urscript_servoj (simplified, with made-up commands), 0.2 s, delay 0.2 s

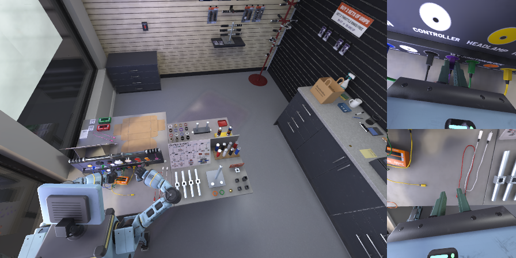R joints 138 66 -119 122 -84 79 -138, 411 -314 248, 7 2 -100, 20 -98 -1, 26. L joints 106 -1 -128 74 -130 52 -76, 605 -2 51, 63 1 -78, 0 -100 -1, 12. Torso joints 466. Base. Camera -70 -601 1642, 56 -11 -82, -15 -99 3
right: servoj([2.4057, 1.1462, -2.0723, 2.1324, -1.4594, 1.3767, -2.4095])
right: rq_move(195)
left: servoj([1.8580, -0.0102, -2.2323, 1.2990, -2.2716, 0.9127, -1.3305])
left: rq_move(228)
set_torso([0.466])
set_base([0.000, 0.000, 0.0000])

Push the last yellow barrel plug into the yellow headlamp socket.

left: servoj([1.8607, -0.0083, -2.2348, 1.3050, -2.2891, 0.9193, -1.3160])
left: rq_move(195)
set_base([0.000, 0.000, -0.0001])
